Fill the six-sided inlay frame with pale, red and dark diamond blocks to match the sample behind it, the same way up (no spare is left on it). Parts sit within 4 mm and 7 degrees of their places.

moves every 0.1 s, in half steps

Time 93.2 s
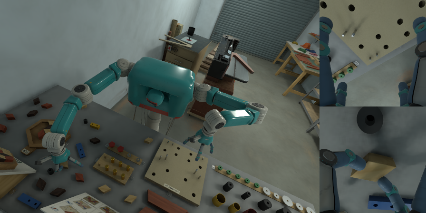C541 R418720353500600500507500600027t500479610i595500609m500520610r405500610e423654425 L586665366500600500404500526126t500573623i573500623m500427623r427500623e653617395

R500466503i495500504r505500504
R499436502i496500503m500494498r503500503
R483410512500498500500t500505498i496500503m500493497
R465402526500496500500i496500503m500492496r503500502
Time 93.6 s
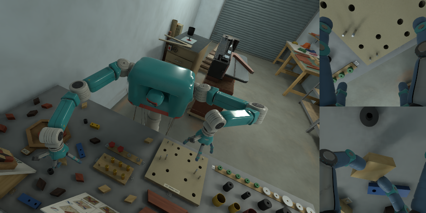C541 R416708354500600500506500600027t500479611i590500614m500519611r408500612e419648427 L586665366500600500404500526126t500573623i573500623m500427623r427500623e653617395

R431432548500494500500t500507497i496500503m500491495
R402472566500490500500t500507496i496500503m500490494r503500502
R387494575500488500500t500508496i496500503m500489494r504500503
R390496574500486500500t500509495i496500502m500488493r505500503
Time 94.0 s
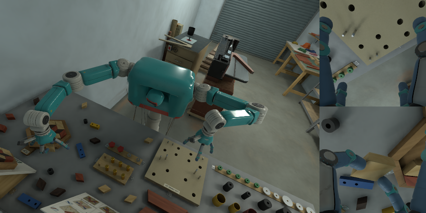C541 R396700366500600500499500600027t500479611i585500617m500519611r412500615e406644439 L586665366500600500404500526126t500573623i573500623m500427623r427500623e653617395

R390496574500486500500
R390500574500488500500t500510494i498500501m500486492
R391512573500488500500i497500502m500485491r504500502
R400524567500490500500t500511493i497500502m500484490r505500503
